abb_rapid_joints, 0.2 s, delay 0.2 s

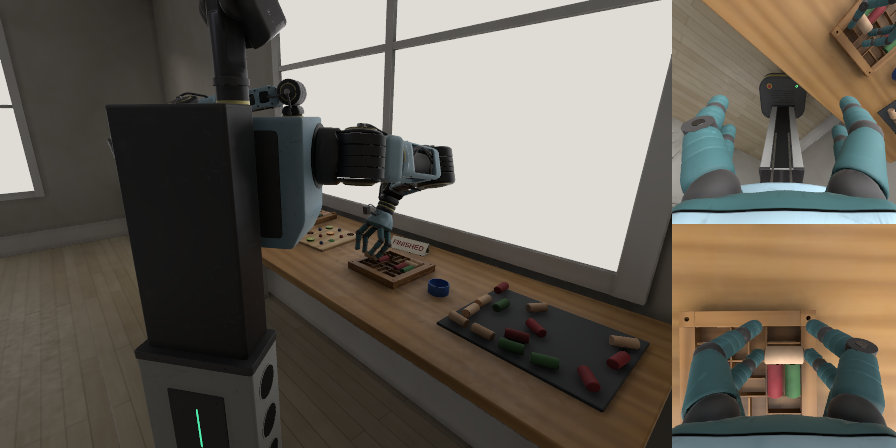R joints 80 38 -102 65 -62 84 150, 482 -210 868, -39 32 -87, 63 78 0, 45, tips 19 -30 131, 19 31 131, -19 31 131, -19 -31 131. L joints 105 17 -81 103 -73 99 -2, 369 -8 1122, 0 0 -100, 0 -100 0, 112, tips 19 66 131, 19 -66 131, -19 -66 131, -19 66 131. Torso joints 722. Base. Camera -580 -334 1283, 93 20 -29, 21 -98 0
T_ROB_R: MoveAbsJ [79.8,38.2,-102.0,64.6,-62.2,83.9,149.6], vmax, fine, tool0;
T_ROB_R: g_MoveTo 44.8;
T_ROB_R: Set_thumb [18.6,-30.3,130.9];
T_ROB_R: Set_index [18.6,30.8,131.0];
T_ROB_R: Set_middle [-18.6,30.9,130.9];
T_ROB_R: Set_ring [-18.6,-30.9,130.9];
T_ROB_L: MoveAbsJ [105.3,17.1,-81.2,102.8,-72.7,99.4,-1.8], vmax, fine, tool0;
T_ROB_L: g_MoveTo 111.7;
T_ROB_L: Set_thumb [18.6,66.1,131.0];
T_ROB_L: Set_index [18.6,-66.1,131.1];
T_ROB_L: Set_middle [-18.6,-66.1,131.1];
T_ROB_L: Set_ring [-18.6,66.1,131.0];
Set_torso [722.2];
Set_base [0.0,0.0,0.0];

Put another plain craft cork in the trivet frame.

T_ROB_R: MoveAbsJ [78.3,36.8,-102.4,62.6,-62.7,83.0,148.4], vmax, fine, tool0;
T_ROB_R: g_MoveTo 47.6;
T_ROB_R: Set_thumb [18.6,-33.4,130.9];
T_ROB_R: Set_index [18.6,33.3,131.0];
T_ROB_R: Set_middle [-18.6,30.4,130.6];
T_ROB_R: Set_ring [-18.6,-30.4,130.6];
